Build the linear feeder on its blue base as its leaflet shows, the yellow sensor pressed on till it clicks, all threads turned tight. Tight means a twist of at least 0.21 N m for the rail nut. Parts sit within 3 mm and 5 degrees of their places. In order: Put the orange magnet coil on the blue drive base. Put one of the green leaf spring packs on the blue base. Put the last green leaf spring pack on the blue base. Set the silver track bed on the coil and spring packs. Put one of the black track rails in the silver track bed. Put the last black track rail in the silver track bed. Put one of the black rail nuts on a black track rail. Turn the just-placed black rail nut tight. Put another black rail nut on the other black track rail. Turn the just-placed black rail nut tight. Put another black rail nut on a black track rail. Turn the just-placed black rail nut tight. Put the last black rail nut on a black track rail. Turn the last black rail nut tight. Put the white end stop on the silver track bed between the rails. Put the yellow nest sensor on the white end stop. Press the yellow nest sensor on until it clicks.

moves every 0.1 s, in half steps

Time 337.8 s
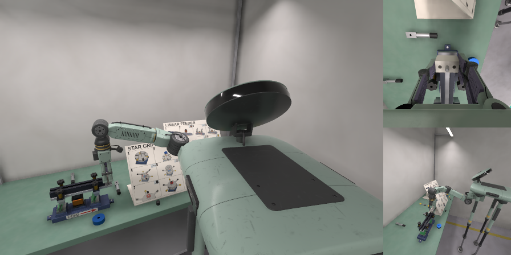C520 R402642465500600501546501411045e486606484

R500508500
hold
hold
hold
R500500500
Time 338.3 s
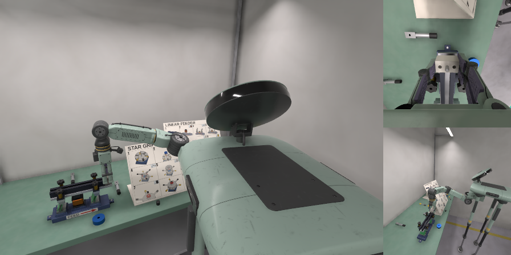C520 R402643465500600501546501411045e486606485

R500504500
R500508500
R500510500
R500508500
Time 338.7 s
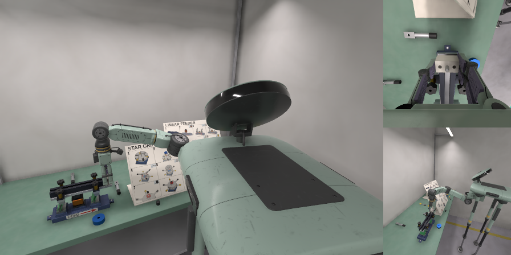C520 R402644465500600501546501411045e486607485

hold
R500502500
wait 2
R500502500500500500515
hold
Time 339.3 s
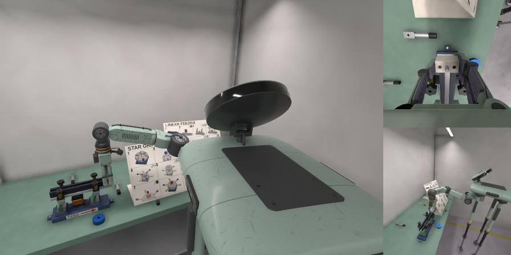C520 R402645465500600500546500411049e486607485

hold
hold
hold
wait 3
R500494500
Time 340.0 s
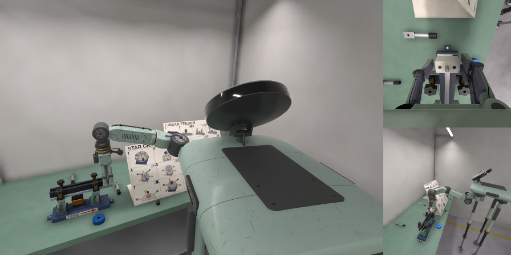C520 R402645465500600501546500411060e486607485

R502484499
R508468498501500502500e507480496
R516456499501500504487e518472499
R542456500502500508500e545472518
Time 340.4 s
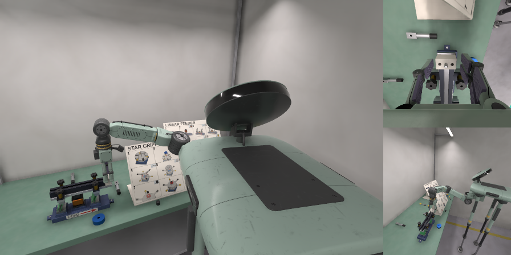C520 R403640465499600501546501411060e488604485

R569464500506500513500e578476539
R595476503508500521500e614482554
R611486507512498526500e638490557
R620492512515498529500e651500551
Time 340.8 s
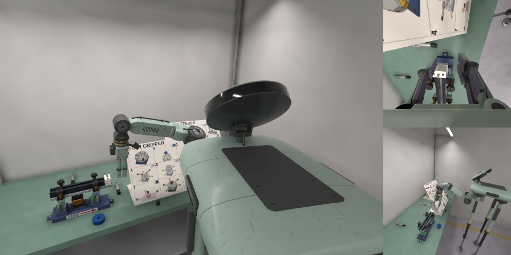C520 R422633466484598508546514412047e511600495

R619496515514498525500e645510538
R618500517511500516500e631518526
R617500522508500506500e617522515
R616502526505500494500e605524509
